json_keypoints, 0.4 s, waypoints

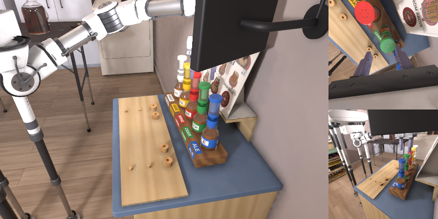R 822 33 283, 1 0 -100, 99 -17 1, 55. Base. Camera 674 -652 606, 3 83 -56, 100 -3 1
{"arm": {"points": [821.1, 32.8, 403.2, 784.9, 39.3, 283.0, 858.9, 26.3, 283.5]}, "base": [0.0, 0.0, 0.000]}

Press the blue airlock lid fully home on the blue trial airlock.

{"arm": {"points": [743.7, 28.6, 426.9, 695.1, 37.2, 306.6, 793.7, 19.9, 307.2]}}
